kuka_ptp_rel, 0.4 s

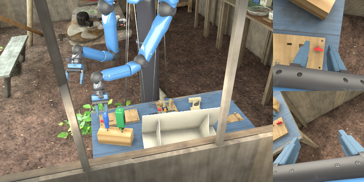R joints 25 -7 131 25 -86 150, 483 -302 1004, 68 14 -72, 20 -98 0, 94. L joints -32 33 66 -17 -88 -122, 615 -37 906, 31 16 -94, 46 -89 0, 43. Torso joints 722. Base. Camera 1604 648 1854, -75 -34 -56, -37 93 -7

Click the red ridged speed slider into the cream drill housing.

R: PTP_REL {A1 0.09, A2 0.17, A3 -0.32, A4 0.07, A5 0.04, A6 -0.08}
L: PTP_REL {A1 -0.22, A2 1.43, A3 -3.46, A4 -0.04, A5 1.64, A6 0.72}
